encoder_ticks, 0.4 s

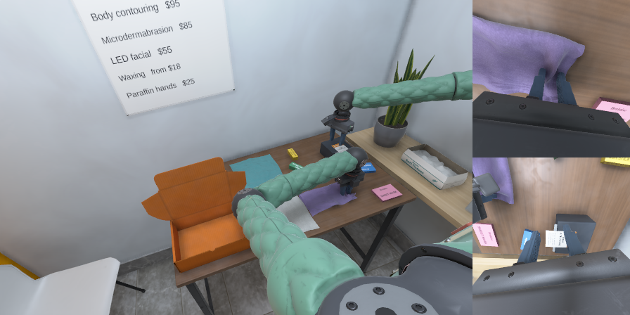R joints 81 57 -97 102 82 -77 -55, 764 -360 172, 0 0 -100, 98 18 0, 43. L joints 57 0 -90 87 57 -87 80, 589 -293 14, 0 -1 -100, -12 -99 1, 22. Torso joints 810. Base. Camera 100 354 856, 74 -22 -64, -38 -92 -12
2974,2699,942,3207,2977,1174,1427,43,2701,2052,1018,3036,2696,1057,2962,22,810,0,0,2048

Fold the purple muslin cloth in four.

2974,2699,942,3207,2977,1174,1427,43,2699,2054,1019,3033,2701,1057,2957,9,810,0,0,2048
